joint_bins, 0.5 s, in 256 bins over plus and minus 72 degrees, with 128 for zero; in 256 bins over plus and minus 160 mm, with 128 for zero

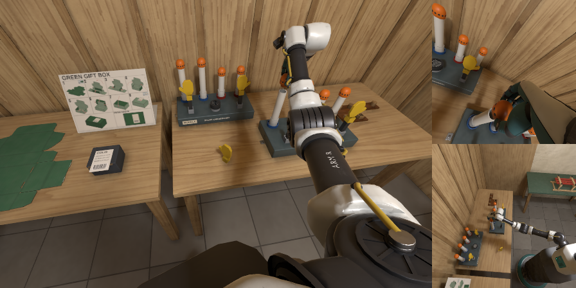R joints 63 36 49 14 -78 4, 590 -606 323, 0 0 -100, 87 -50 0, 37, tips 15 20 124, 21 73 125, 4 72 125, -12 67 122, -28 69 109. Torso joints 420. Base. Head -25 48. Camera 66 -40 721, 60 -28 -75, -42 -91 0

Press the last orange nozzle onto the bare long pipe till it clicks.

127 128 128 128 129 129 60 128 128 128 128 128 128 128 128 128 128 128 128 128 128 128 128 128 128 128 128 128
